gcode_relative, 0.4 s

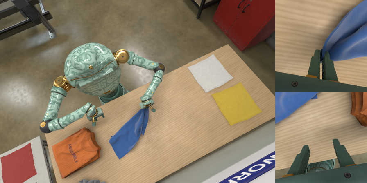R 378 -123 1013, 9 0 -100, -1 -100 0, 50. L 437 258 882, 0 1 -100, -1 -100 -1, 6. Base. Camera 774 134 2189, -36 8 -93, 44 89 -9

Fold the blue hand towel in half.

T2 G91 G1 X0.0 Y0.0 Z0.0 A0.0 B0.0 C0.0 S6.9
M100 (base) -7.9 99.5 0.0
